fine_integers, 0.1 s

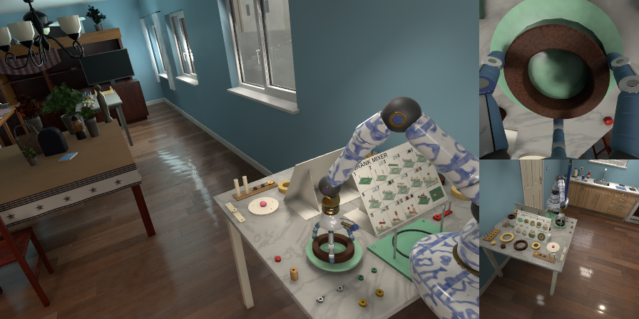R 442 225 59, 0 1 -100, 20 98 1, 139, tips 0 -82 146, 66 37 148, -66 36 148. Base. Camera -301 820 876, 85 -33 -41, -43 -89 -16
44176,22472,5944,3115,31228,105,13900,0,-8203,14578,6587,3653,14820,-6577,3635,14813,0,0,0

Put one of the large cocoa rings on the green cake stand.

44132,22398,6016,3115,31234,88,14134,0,-8403,14578,6616,3726,14816,-6620,3704,14820,6,-14,1
